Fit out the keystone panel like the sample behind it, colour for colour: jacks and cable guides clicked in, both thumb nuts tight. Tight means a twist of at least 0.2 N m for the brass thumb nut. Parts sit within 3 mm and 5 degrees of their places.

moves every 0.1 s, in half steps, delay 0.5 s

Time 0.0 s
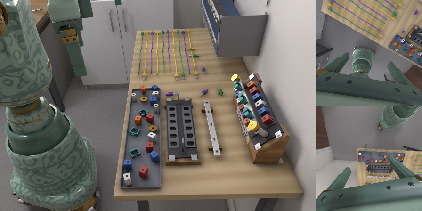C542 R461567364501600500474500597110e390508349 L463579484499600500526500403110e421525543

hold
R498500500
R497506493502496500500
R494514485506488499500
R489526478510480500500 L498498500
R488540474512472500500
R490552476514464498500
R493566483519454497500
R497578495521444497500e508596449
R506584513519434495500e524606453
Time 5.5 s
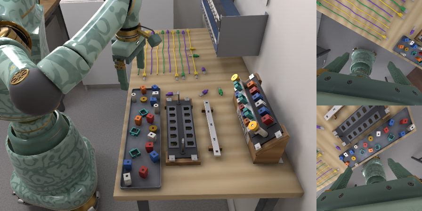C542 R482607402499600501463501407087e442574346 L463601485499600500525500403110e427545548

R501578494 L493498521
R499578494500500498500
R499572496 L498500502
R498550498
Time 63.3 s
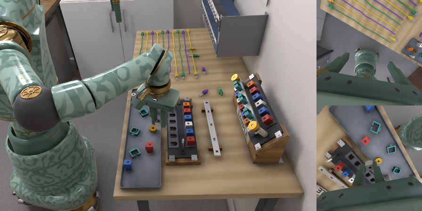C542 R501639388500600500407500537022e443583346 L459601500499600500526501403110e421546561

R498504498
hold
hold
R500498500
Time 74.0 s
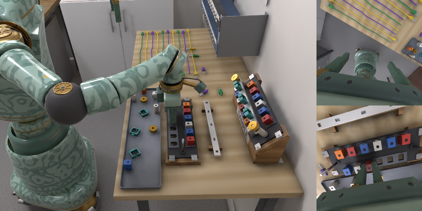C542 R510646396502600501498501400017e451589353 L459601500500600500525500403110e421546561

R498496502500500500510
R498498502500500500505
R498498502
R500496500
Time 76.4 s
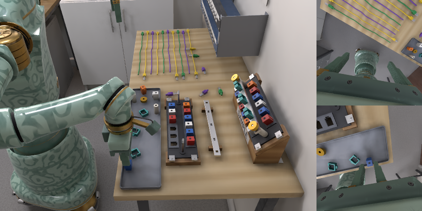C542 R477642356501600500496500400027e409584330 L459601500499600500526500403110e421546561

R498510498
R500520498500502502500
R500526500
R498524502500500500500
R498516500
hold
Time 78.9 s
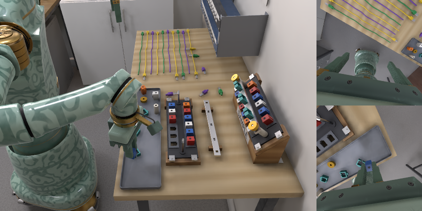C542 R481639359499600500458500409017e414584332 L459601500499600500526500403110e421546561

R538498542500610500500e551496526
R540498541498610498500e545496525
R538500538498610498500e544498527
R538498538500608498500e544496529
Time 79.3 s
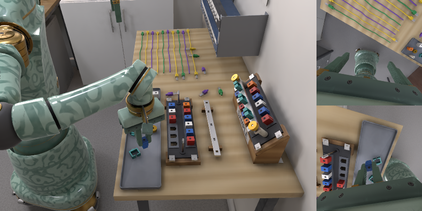C542 R490639368499600501406500466017e425585335 L459601500499600500526500403110e421546561

R538498538500608498500
R536500538500604500500
R533500536500594500500
R523508524498564498500
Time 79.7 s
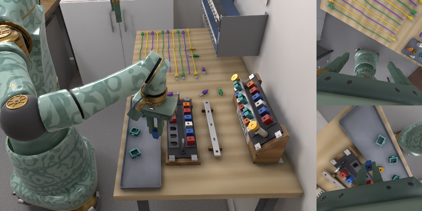C542 R498639377500600500411500546017e436585341 L459601500499600500526500403110e421546561

R510514512498532498500
R502514502
R498508500502502500500
R498504500
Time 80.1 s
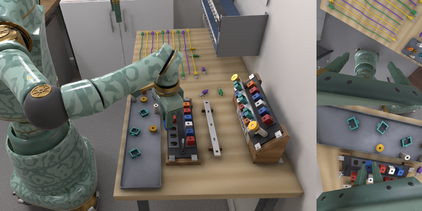C542 R507639385500600500470500596017e445584347 L459601500499600500526500403110e421546561

R498500500500500500500
hold
hold
R500502500
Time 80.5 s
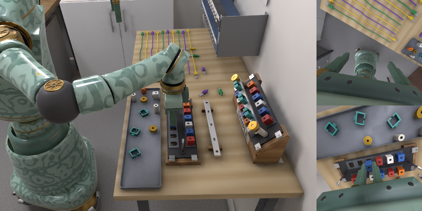C542 R510641389501600500501500600017e448585350 L459601500499600500526500403110e421546561

R500506500500502498500
R500508500
R500508500
R498510500
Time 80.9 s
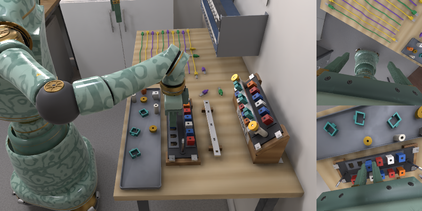C542 R510642389500600500501500600017e448585350 L459601500499600500526500403110e421546561

R498512500
R498518500
R498524500
R498526500
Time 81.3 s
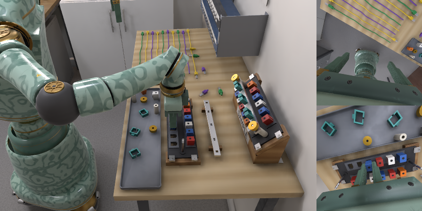C542 R510643388501600500502500600017e448585350 L459601500499600500526500403110e421546561

R498524500
R498522500
R498520500
R498510500
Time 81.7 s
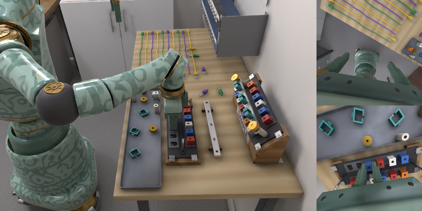C542 R510645388502600500502500600017e448586350 L459601500500600500526500403110e421546561

R498500500
R498496500
R498494500
hold
hold
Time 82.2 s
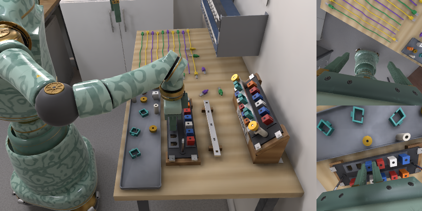C542 R510646388502600500502500600017e448586350 L459601500500600500526500403110e421546561

R498496500500500500510
R498498500500500500505
hold
R500496502
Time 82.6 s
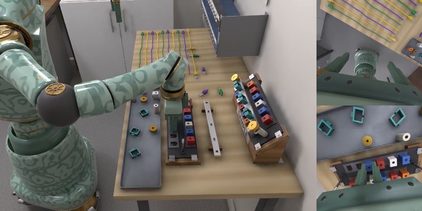C542 R510646388501600500502500600017e448586350 L459601500499600500526500403110e421546561

R500486502
R498474502
R492464513500496500500
R483462530500492502500
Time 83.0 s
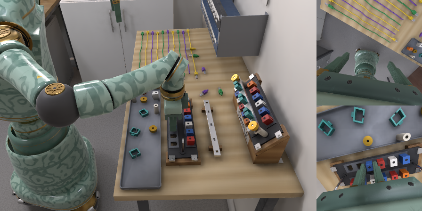C542 R510646388501600500502499600022e448586350 L459601500499600500526500403110e421546561

R470474564500484500500
R452490598500474500511e519488519
R443498617500470500500
R440502620500468502500
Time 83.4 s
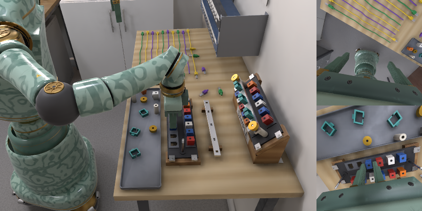C542 R510642389501600500502500600022e448585350 L459601500499600500526500403110e421546561

R438508622500468502500
R441512618500468500500
R447516607500472500500
R456516588502478500500
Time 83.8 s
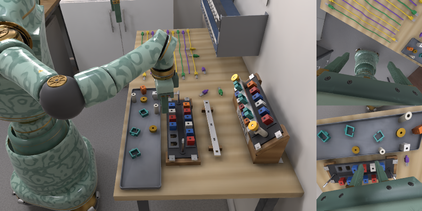C542 R502638405501600500487500599033e450583352 L459601500499600500526500403110e421546561

R471512554502486500500
R488506522
hold
hold
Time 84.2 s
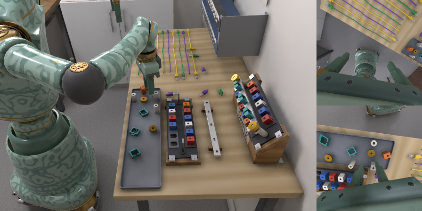C542 R490640430501600500464501593033e459582363 L459601500499600500526500403110e421546561

hold
R498504500500500502500
R498512502
R498522502
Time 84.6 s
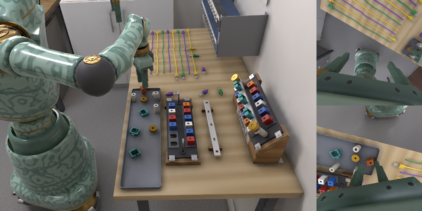C542 R485642440501600500457501590033e464583371 L459601500499600500525500403110e421546561

R498528500500498500500
R498524500
R498514500
R498506500
hold
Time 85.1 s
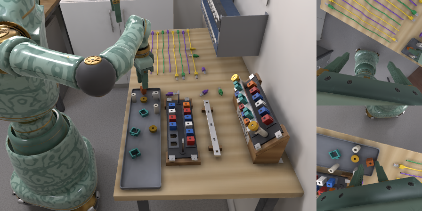C542 R485643440500600500457500590033e464584371 L459601500499600500526500403110e420546561

hold
R500498500500500500468
hold
hold
